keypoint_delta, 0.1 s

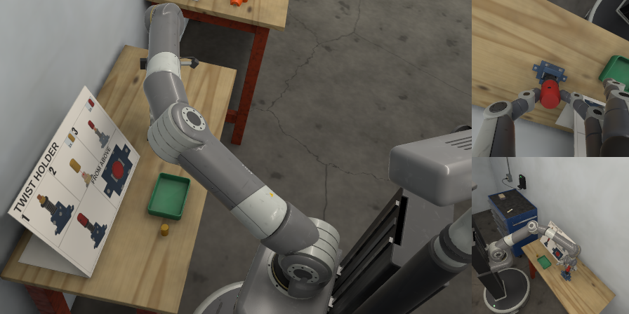R -84 952 981, 0 100 0, 17 0 -99, 31, tips 0 -28 175, 30 104 172, 0 26 178, -30 105 171. Base. Camera 1917, 12 77 63, 99 -15 0

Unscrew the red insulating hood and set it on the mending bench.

R499500500488500479514500521t500519493i500498501m500467486r500492504 B500500500
